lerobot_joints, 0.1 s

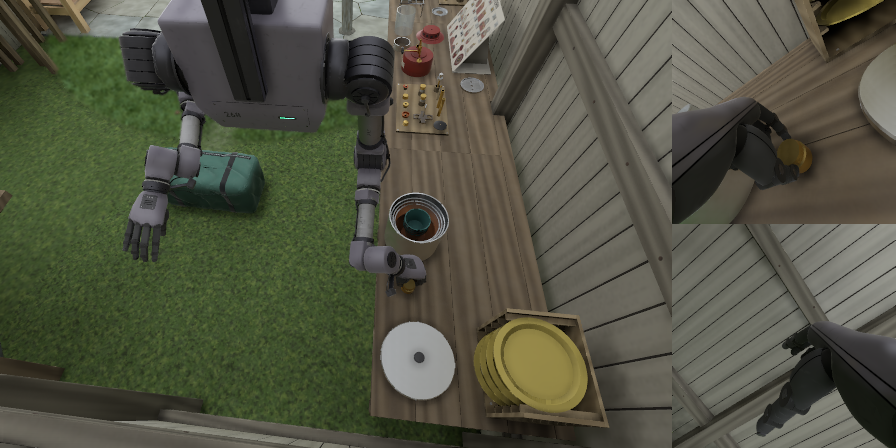R joints -55 14 138 -24 -18 16, 284 -303 1094, 52 -19 -83, 84 26 47, 96, tips 15 -12 123, 26 105 124, 5 106 125, -16 106 122, -40 102 103. L joints -20 4 93 -33 -87 113, 233 411 859, -1 3 -100, 27 -96 -3, 20, tips 15 -21 124, 22 -69 125, 5 -44 71, -11 -40 63, -27 -38 57. Torso joints 642. Base. Camera 628 230 1867, -50 -7 -86, -11 99 -2
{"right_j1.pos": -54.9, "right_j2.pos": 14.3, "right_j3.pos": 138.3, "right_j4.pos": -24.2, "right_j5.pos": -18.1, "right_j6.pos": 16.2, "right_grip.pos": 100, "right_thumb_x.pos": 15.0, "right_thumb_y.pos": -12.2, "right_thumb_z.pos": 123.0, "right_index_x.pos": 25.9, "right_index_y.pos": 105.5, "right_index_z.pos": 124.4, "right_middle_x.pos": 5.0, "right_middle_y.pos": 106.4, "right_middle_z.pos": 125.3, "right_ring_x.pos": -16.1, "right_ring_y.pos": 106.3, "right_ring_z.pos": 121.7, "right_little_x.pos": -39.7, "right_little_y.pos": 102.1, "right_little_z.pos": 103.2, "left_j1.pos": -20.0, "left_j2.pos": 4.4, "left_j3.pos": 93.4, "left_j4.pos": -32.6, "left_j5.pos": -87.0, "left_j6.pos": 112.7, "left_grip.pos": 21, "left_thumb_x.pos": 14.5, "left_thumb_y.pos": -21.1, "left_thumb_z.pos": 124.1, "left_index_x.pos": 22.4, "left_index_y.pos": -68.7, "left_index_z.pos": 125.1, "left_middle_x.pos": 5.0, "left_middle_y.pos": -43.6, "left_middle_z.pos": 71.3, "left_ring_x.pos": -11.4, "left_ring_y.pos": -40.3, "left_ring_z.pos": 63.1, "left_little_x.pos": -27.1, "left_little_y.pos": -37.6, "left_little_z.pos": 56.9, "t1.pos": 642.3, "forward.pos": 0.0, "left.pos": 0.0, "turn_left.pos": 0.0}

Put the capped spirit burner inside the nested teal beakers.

{"right_j1.pos": -54.8, "right_j2.pos": 14.2, "right_j3.pos": 138.3, "right_j4.pos": -23.9, "right_j5.pos": -18.1, "right_j6.pos": 15.9, "right_grip.pos": 100, "right_thumb_x.pos": 15.0, "right_thumb_y.pos": -12.0, "right_thumb_z.pos": 123.1, "right_index_x.pos": 25.9, "right_index_y.pos": 105.4, "right_index_z.pos": 124.4, "right_middle_x.pos": 5.0, "right_middle_y.pos": 106.3, "right_middle_z.pos": 125.3, "right_ring_x.pos": -16.1, "right_ring_y.pos": 106.2, "right_ring_z.pos": 121.8, "right_little_x.pos": -39.7, "right_little_y.pos": 102.0, "right_little_z.pos": 103.2, "left_j1.pos": -20.1, "left_j2.pos": 4.6, "left_j3.pos": 93.8, "left_j4.pos": -32.4, "left_j5.pos": -87.3, "left_j6.pos": 112.6, "left_grip.pos": 5, "left_thumb_x.pos": 15.7, "left_thumb_y.pos": -32.9, "left_thumb_z.pos": 122.2, "left_index_x.pos": 21.6, "left_index_y.pos": -58.6, "left_index_z.pos": 122.4, "left_middle_x.pos": 5.0, "left_middle_y.pos": -43.6, "left_middle_z.pos": 68.3, "left_ring_x.pos": -11.4, "left_ring_y.pos": -40.3, "left_ring_z.pos": 60.1, "left_little_x.pos": -27.1, "left_little_y.pos": -37.6, "left_little_z.pos": 55.7, "t1.pos": 642.4, "forward.pos": -0.1, "left.pos": 0.0, "turn_left.pos": 0.0}
